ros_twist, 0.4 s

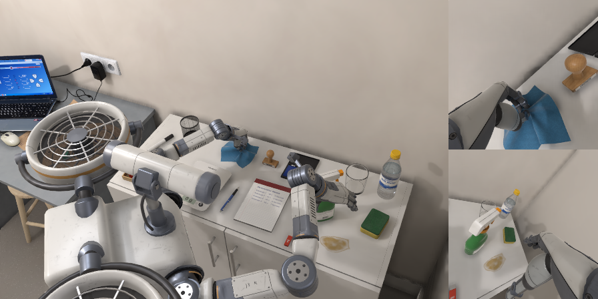R 531 9 232, 0 0 -100, 100 0 0, 96, tips 15 -12 123, 21 106 124, 4 106 125, -13 107 122, -28 104 102. L 411 552 27, 1 3 -100, -78 -63 -3, 0, tips 16 -43 122, 23 -55 125, 6 -53 124, -10 -43 56, -22 -42 51. Camera 95 -703 1303, 14 70 -70, 95 -29 -10

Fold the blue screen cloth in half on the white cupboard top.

right_twist: {linear: {x: 0.000, y: 0.000, z: 0.000}, angular: {x: 0.00, y: 0.00, z: 0.00}}
right_gripper: {position: 0.096}
right_thumb: {thumb_x: 0.000, thumb_y: 0.000, thumb_z: 0.000}
right_index: {index_x: 0.000, index_y: 0.000, index_z: 0.000}
right_middle: {middle_x: 0.000, middle_y: 0.000, middle_z: 0.000}
right_ring: {ring_x: 0.000, ring_y: 0.000, ring_z: 0.000}
right_little: {little_x: 0.000, little_y: 0.000, little_z: 0.000}
left_twist: {linear: {x: 0.037, y: 0.029, z: 0.045}, angular: {x: 0.11, y: -0.14, z: 0.00}}
left_gripper: {position: 0.000}
left_thumb: {thumb_x: -0.003, thumb_y: 0.006, thumb_z: 0.004}
left_index: {index_x: 0.002, index_y: -0.003, index_z: 0.000}
left_middle: {middle_x: 0.001, middle_y: -0.001, middle_z: 0.003}
left_ring: {ring_x: 0.000, ring_y: 0.000, ring_z: 0.000}
left_little: {little_x: 0.000, little_y: 0.000, little_z: 0.000}
